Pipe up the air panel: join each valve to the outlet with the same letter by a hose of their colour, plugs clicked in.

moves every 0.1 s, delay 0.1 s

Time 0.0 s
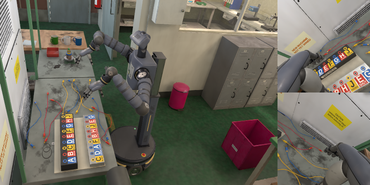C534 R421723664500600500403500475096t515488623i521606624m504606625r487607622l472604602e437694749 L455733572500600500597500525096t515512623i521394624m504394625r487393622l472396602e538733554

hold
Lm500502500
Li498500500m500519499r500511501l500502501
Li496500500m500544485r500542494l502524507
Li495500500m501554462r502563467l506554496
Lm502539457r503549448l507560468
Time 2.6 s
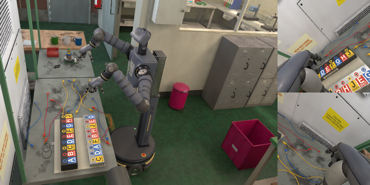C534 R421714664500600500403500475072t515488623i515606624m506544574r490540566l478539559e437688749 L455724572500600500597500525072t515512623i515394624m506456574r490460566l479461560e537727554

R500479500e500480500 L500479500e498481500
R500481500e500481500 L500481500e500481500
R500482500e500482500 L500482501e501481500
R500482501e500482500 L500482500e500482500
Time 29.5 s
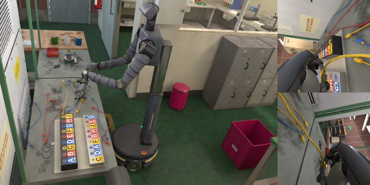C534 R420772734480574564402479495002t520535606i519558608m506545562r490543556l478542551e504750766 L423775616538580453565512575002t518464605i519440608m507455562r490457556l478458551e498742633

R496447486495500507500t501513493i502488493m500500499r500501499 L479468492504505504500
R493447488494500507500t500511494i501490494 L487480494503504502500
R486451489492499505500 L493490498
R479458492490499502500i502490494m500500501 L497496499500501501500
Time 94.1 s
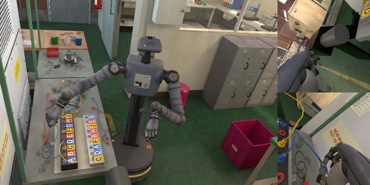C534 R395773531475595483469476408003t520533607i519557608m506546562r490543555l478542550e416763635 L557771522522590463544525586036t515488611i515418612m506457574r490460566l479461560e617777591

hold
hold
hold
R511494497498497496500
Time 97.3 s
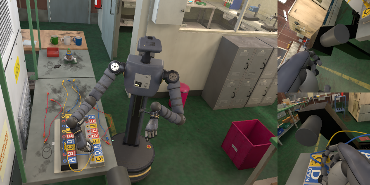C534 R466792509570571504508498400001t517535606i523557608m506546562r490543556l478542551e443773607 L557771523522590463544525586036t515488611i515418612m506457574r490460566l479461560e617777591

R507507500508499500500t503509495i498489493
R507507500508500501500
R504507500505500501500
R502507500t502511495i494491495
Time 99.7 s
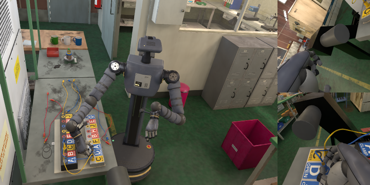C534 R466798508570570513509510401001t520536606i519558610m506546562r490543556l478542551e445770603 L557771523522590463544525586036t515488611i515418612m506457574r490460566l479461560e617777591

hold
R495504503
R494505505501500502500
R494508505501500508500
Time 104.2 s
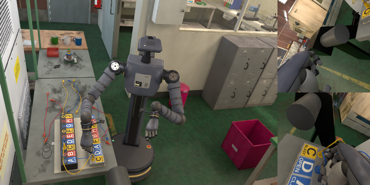C534 R464795508518598501508500400000t518536606i519554608m507543565r490541558l478541552e440770607 L557770523522590463544525586036t515488611i515418612m506457574r490460566l479461560e617777591

hold
R499517503m500501499r500502499
hold
hold
R500508502501499500500t502523486i505479484m500500501r500500501l500500501 L504485486498498499500
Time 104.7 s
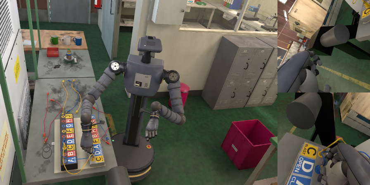C534 R464796508517598502508501400000t518536606i519554608m507545563r490543555l478542550e440770607 L557771523522590463544525586036t515488611i515418612m506457574r490460566l479461560e617777591

R500501502499499500500t500508497i501494496m500499504r500498503l500500503 L509469473496496498500
R500500502499500500500t497488504i497517503m500498508r500499505l501498506 L511461468495495497500
R500499502t496479505i496527504m500499506r500498505 L513459469495494497500
R500497501t497478505i496527504l500499503 L515457468494494497500
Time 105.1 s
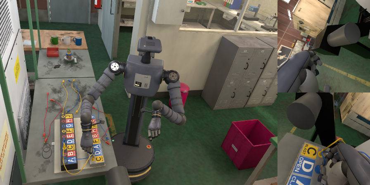C534 R464796508517598502508500400000t518535607i518556608m507544567r490542559l478541554e440771608 L561760514526588460540528587036t515488611i515418612m506457574r490460566l479461560e615771584

R498494500t499486501i498513501m499500505r500500502l500500502 L514458468494494497500
R493485499i500503500r500500502 L513462470495494497500
R488474499499500500500r500500502l500500502 L510468475495495498500
R485463500498500501500r500500502 L506481486
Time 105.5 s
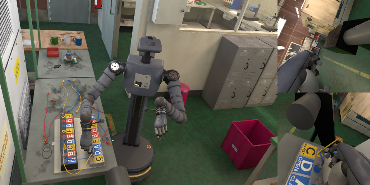C534 R461791508517599501508500400035t515512611i515582612m506543574r490541563l478540558e438768607 L569740499535583456533533589036t515488611i515418612m506457574r490460566l479461560e612757574

R485456500497500502500r500500502 L502493496
R487453501495501503500l501499501 L501499500
R490453502493501504500r500499501
R493454503492502507500
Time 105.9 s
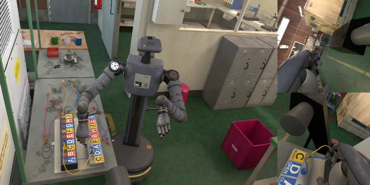C534 R456775508515599496507495400035t515512611i515582612m506543574r490541565l478540559e435763605 L570736496536582455532534588036t515488611i515418612m506457574r490460566l479461560e612756573

R496455505491503510500r500500501
R502460507491504513500
R508467508492505514500
R512472505493506514500
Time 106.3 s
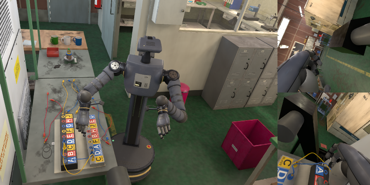C534 R453755509500598482505482402035t515512611i515582612m506543574r490540566l479539560e431758604 L570737496536582455532535588036t515488611i515418612m506457574r490460566l479461560e612756573

R513474501494506515500
R515475497494506515500
R515477494494507514500
R512481494496506512500
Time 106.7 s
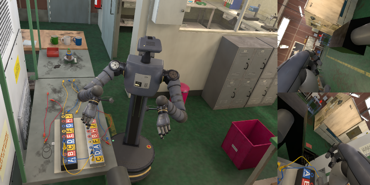C534 R458743510477593472501471404035t515512611i515582612m506543574r490540566l479539560e433754600 L570737496536582455532535588036t515488611i515418612m506457574r490460566l479461560e612756573

R510486495497504509500
R505493497
R501498499500501501500
hold
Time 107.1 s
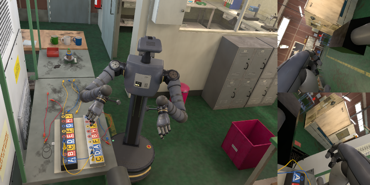C534 R462737508463588469499466406035t515512611i515582612m506543574r490540566l479539560e437750594 L570737496536582455532535588036t515488611i515418612m506457574r490460566l479461560e612756573

hold
B501500500
B510500500
B524500500
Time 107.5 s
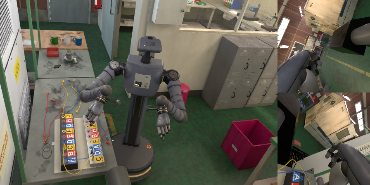C534 R462737508463588469498466406035t515512611i515582612m506543574r490540566l479539560e437750594 L570737496536582455532535588036t515488611i515418612m506457574r490460566l479461560e612756573

B535500500
B539500500
B532500501
B518500500
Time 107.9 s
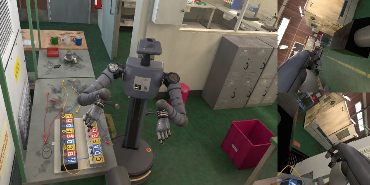C534 R460738492463588469498466406035t515512611i515582612m506543574r490540566l479539560e436750577 L568737480536582455532534588036t515488611i515418612m506457574r490460566l479461560e611756557

B504500497
B499500491
B499500482
B499500473
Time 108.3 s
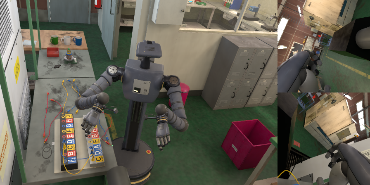C534 R458737491463588470497466406035t515512611i515582612m506543574r490540566l479539560e433750579 L566737478535582454533535588036t515488611i515418612m506457574r490460566l479461560e608756554

R497503495500500500500 L497502495 B499500464
L496507489 B500500457
L497504494 B501500450
R499498503 B501500444
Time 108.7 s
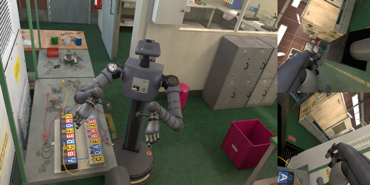C534 R440738501459588474486466407035t515512611i515582612m506543574r490540566l479539560e426751593 L545737475530582451543534583036t515488611i515418612m506457574r490460566l479461560e595756546

B500500438
L500498503 B500500432
R500501500 L499501499 B500500428
B500500425
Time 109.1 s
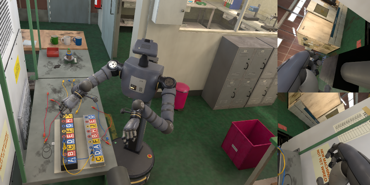C534 R416736522455587481471466411035t515512611i515582612m506543574r490540566l479539560e418750611 L516736478521582446557535575036t515488611i515418612m506457574r490460566l479461560e579756539

B500500422
R500499502 B500500419
R500499502 B500500418
B500500419
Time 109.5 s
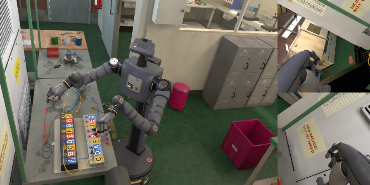C534 R389737554452588492450466420035t515512611i515582612m506543574r490540566l479539560e412751641 L475737488508582443573535559036t515488611i515418612m506457574r490460566l479461560e551756532

L500500500 B500500420
B500500421
B500500423
B500500427
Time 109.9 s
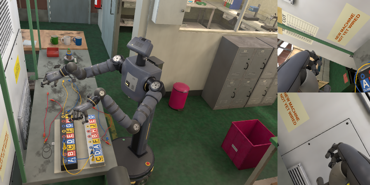C534 R368737599452588506430466437035t515512611i515582612m506543574r490540566l479539560e416751679 L433737512492582443586534537036t515488611i515418612m506457574r490460566l479461560e515756534

B500500432
L501500499 B500500437
B500500443
R501499499 B500500450
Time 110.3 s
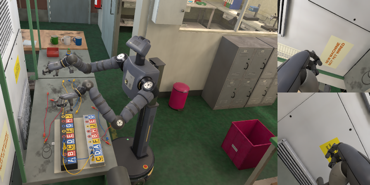C534 R362737631454588514420466451035t515512611i515582612m506543574r490540566l479539560e422751698 L410737533482582445592534521036t515488611i515418612m506457574r490460566l479461560e498756539

L501500499 B500500457
R500500498 B500500464
R500500498 B500500472
L501500499 B500500480
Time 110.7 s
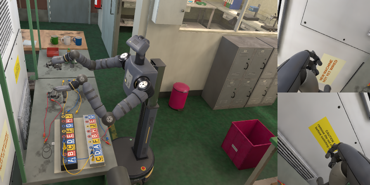C534 R361737657456588521414466463035t515512611i515582612m506543574r490540566l479539560e431751715 L394737554474582449594535507036t515488611i515418612m506457574r490460566l479461560e481756547

B500500489
R501499498 L501500498
hold
R500500499
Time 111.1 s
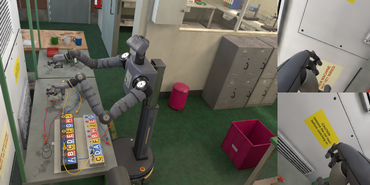C534 R362737662457588522413466466035t515512611i515582612m506543574r490540566l479539560e432751717 L392737558472582450594535504036t515488611i515418612m506457574r490460566l479461560e479756548

hold
hold
hold
hold
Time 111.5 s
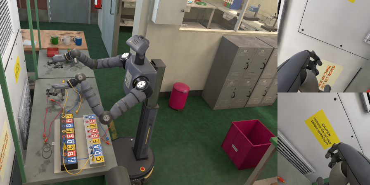C534 R361737662457587522413466465035t515512611i515582612m506543574r490540566l479539560e432751717 L392737557472582450594535504036t515488611i515418612m506457574r490460566l479461560e479756548

hold
R500501500 L500501500
R500507500e500507500 L500507500e500507500
R500515500e500516500 L500515500e500516500
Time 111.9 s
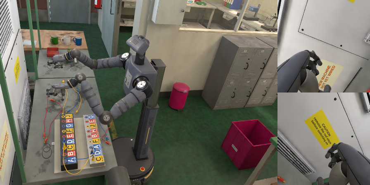C534 R361737662457587522413466465035t515512611i515582612m506543574r490540566l479539560e432751717 L392737557472582450594535504036t515488611i515418612m506457574r490460566l479461560e479756548

R500521500e500521500 L500521500e500521500
R500520500e500520500 L500520500e499520500
R500514500e499515500 L500514500e499515500
L501505500
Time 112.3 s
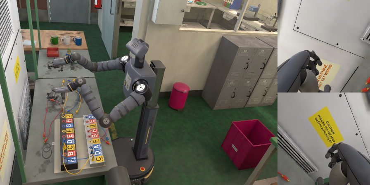C534 R361745662457588522413466465035t515512611i515582612m506543574r490540566l479539560e432759717 L392745557472582450594534504036t515488611i515418612m506457574r490460566l479461560e480764548

R501500500
hold
L500501500
hold
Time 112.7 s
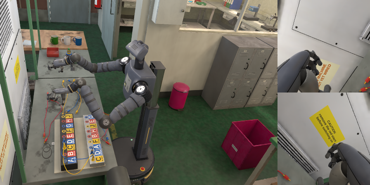C534 R362746662457587522413466465035t515512611i515582612m506543574r490540566l479539560e432760717 L392746557472582450594535504036t515488611i515418612m506457574r490460566l479461560e479766548

R499503500501500500500t501504496i501496495 L499503500t502496496i501505496
R495514501504502498500t501505495i501495495 L495514497498498497500t502495495
R490527503508504496500t501504497i501496497 L490527494496495493500t501496496i501505497
R484539503512506494500t501504499i501496500 L485539492494494490500t500496498i500503499
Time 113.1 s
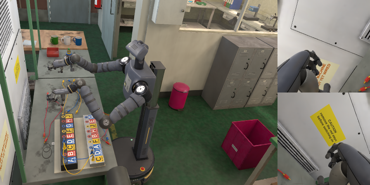C534 R361749662458587525412468466030t516516608i516578608m506543574r490540566l479539560e432761717 L391749557474582448594533505030t516485608i516422609m506457574r490460566l479461560e479766548

R481545504514506493500i500497499 L483545491493494489500
R481547504515506492500t501509498i501491497m500500497r500500498l500500498 L483547490493493488500t500492499i501508498m500500498r500500498l500500498
R482547504515505493500t500501499i500498499m501500500r500500499l501500500 L483547491493493488500t500499500i500502499m501500500r500501500l501500500
R482546505515504493500t500506499i501494499m500500498r500500498l500500499 L483547491494494488500t501494499i501507498m500500498r500500498l501500499
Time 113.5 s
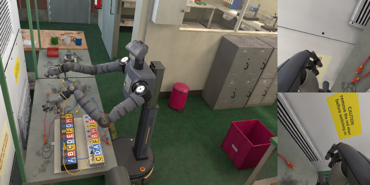C534 R353768664470583546406483469021t517521606i517572606m506543574r490540566l479539559e431762711 L385768552494580440598517513023t516479606i517427607m506457573r490460565l478461559e477767553

R482547505515504492500t499497501i499503502m500500501r500500501l500500501 L483547491494495488500t501502500i500497501m500500501r500500501l500500501
R482547504515504492500t500498501 L483546490494495488500
R482546503514503493500 L483545491494495489500t500503501l500500501
R486537503511502494500 L486537492495496491500m500500501
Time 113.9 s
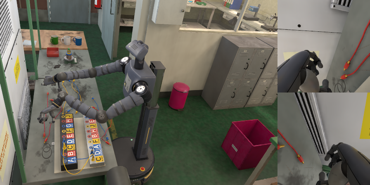C534 R346788667482573566404501473020t516522606i517572608m506543573r490540566l479539559e431763700 L379788547515573434598499521021t517478606i517428607m506457573r490460565l478461559e471765562

R490526503508501496500i500501500 L491527495497498493500
R495512501504500498500 L496512498
L499502500
R501499500 L500500500
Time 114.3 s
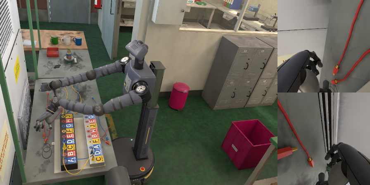C534 R341800668488564576403511476022t517521606i516573608m506543574r490540566l479539560e431762690 L375800544526568431596489525023t517479607i517427607m506457574r490460566l479461560e465760572

R501500500
hold
R501499501500500501500 L501498500
R506488502499498505500 L506487501499501505500
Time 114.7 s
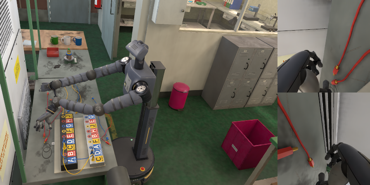C534 R341800668488564576404510476022t517521606i517573608m506543574r490540566l479539560e431762690 L375800544525568431596490525023t517479607i517427607m506457574r490460566l479461560e465760572

R512476503498496510500e503507534 L513476503497502510500
R518465505497495514500e506506543 L519466504496504514500e521520463
R522461506496495516500 L522460505496504516500
R523459506495494516500 L522459506497504517500
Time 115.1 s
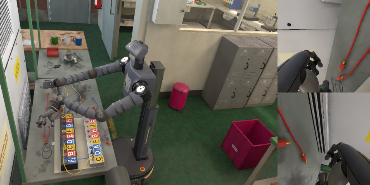C534 R345791669475564573404496471022t517521606i517573608m506543574r490540566l479539560e432765703 L379791545514567427598504522023t517479607i517427607m506457574r490460566l479461560e472767562

R521460506495494516500 L520460506497504517500
R516467505496496513500 L517467504498503513500
R512477503497497509500 L512477503498502509500
R506489502 L505488501499501505500
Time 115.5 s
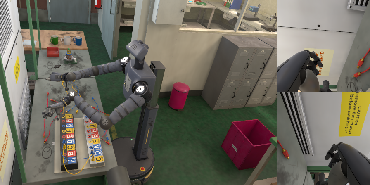C534 R353774672455562564411472464022t517521606i517573608m506543574r490540566l479539560e435766718 L387774548493564424595527515023t517479607i517427607m506457574r490460566l479461560e481772551

R501497501500500502500 L501497500
R499499500
R500500499500500500500
R500499500 L501499500
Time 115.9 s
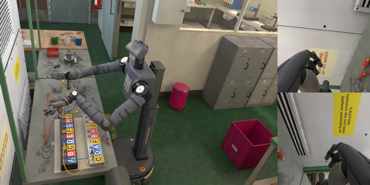C534 R355771672451561563413468463022t517521606i517573608m506543574r490540566l479539560e436767721 L388771548490563423594532514023t517479607i517427607m506457574r490460566l479461560e482772550

R500497500e499495501 L501496500
R500492500e499490501 L500492500e500492500
R500487500e500486500 L500488500e500486500
R501483500e500483500 L500483500e500482500
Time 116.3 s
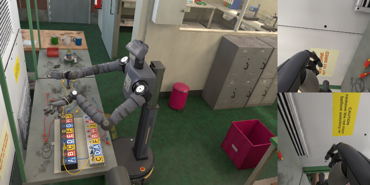C534 R355769672451561563413468463022t517521606i517573608m506543574r490540566l479539560e435764721 L389769548490563423594532514023t517479607i517427607m506457574r490460566l479461560e482770550

R501479500e500480500 L500479500e499480500
R500475500e499478500 L500474500e498478500
R500476500e499478500 L500475500e499478500
R500479500e500479500 L500479501e500479500
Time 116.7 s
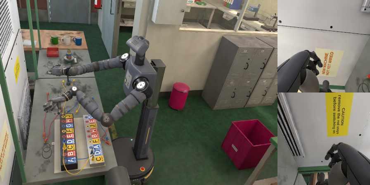C534 R355760672451561563413468463022t517521606i517573608m506543574r490540566l479539560e435756721 L388760548490563423594532514023t517479607i517427607m506457574r490460566l479461560e482761550

R500479500e500479500 L501479500e500479500
R500478500e500479500 L501478500e500479500
R501478500e500479500 L500478500e500479500
R501480500e500480500 L500480500e500480500
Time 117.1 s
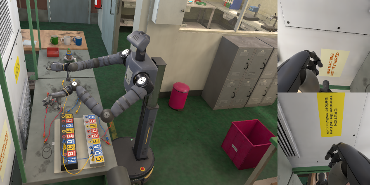C534 R355749672451561563413468463022t517521606i517573608m506543574r490540566l479539560e435744721 L389749549490563423594532514023t517479607i517427607m506457574r490460566l479461560e482750550

R500482500e500481500 L500482500e500481500
R500481500e500481500 L500481500e500481500
R500480500e500481500 L500480500e500480500
R500481500e500481500 L500481500e500480500
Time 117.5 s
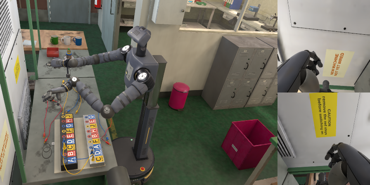C534 R355742672451561563413468463022t517521606i517573608m506543574r490540566l479539560e435738721 L388742548490563423594532514023t517479607i517427607m506457574r490460566l479461560e482743550

R500481500e500481500 L501481500e500481500
R500481500e500481500 L501481500e501481500
R500480500e500480500 L500480500e500480500
R501480500e500480500 L500480500e500480500
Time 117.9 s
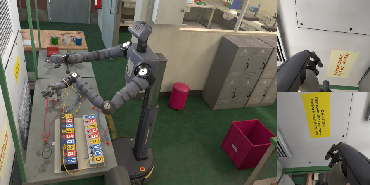C534 R355733672451561563413468463022t517521606i517573608m506543574r490540566l479539560e435729721 L389733549490563423594532514023t517479607i517427607m506457574r490460566l479461560e482735550

R501480500e500480500 L500480500e500480500
R500481500e500480500 L500480500e500480500
R500480500e500480500 L500480500e500480500
R500480500e500480500 L500480500e500480500
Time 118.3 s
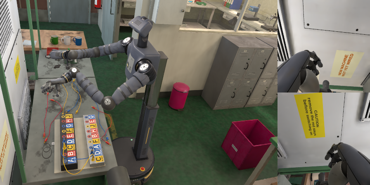C534 R355724672451561563413468463022t517521606i517573608m506543574r490540566l479539560e435720721 L388724548490563423594532514023t517479607i517427607m506457574r490460566l479461560e482726550

R500482500e501481500 L500482500e501481500
R500487500e501483500 L501487500e502483500
R500492500e501489500 L501493500e502490500
hold
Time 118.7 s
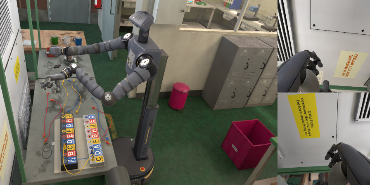C534 R355717672451561563413468463022t517521606i517573608m506543574r490540566l479539560e435712721 L389717549490563423594532514023t517479607i517427607m506457574r490460566l479461560e482717550

hold
hold
hold
R501499500
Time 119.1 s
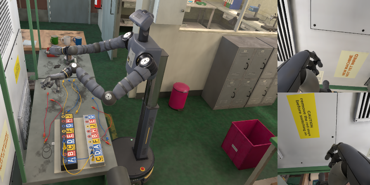C534 R355716672451561563413468463022t517521606i517573608m506543574r490540566l479539560e436711721 L389716548490563423594532514023t517479607i517427607m506457574r490460566l479461560e482717550

B500500502
B500500512
B500500528
R500499497 B500500545
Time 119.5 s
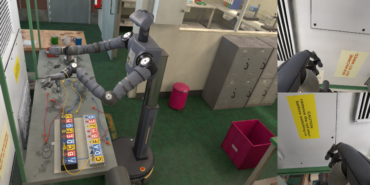C534 R354716670451561562413468462022t517521606i517573608m506543574r490540566l479539560e435711720 L390716547491563423594532515023t517479607i517427607m506457574r490460566l479461560e483717549

L501500496 B500500557
R501499495 L502500495 B500500565
B500500566
R501499500 B500500562
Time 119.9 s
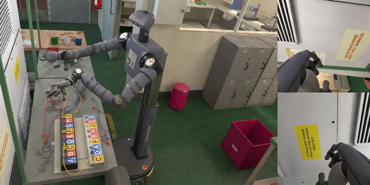C534 R354716634440561552422468446022t517521606i517573608m506543574r490540566l479539560e422711695 L412716520506563423589532532023t517479607i517427607m506457574r490460566l479461560e506717539

B500500552
B500500539
R499500503 B500500523
R499500503 L498500502
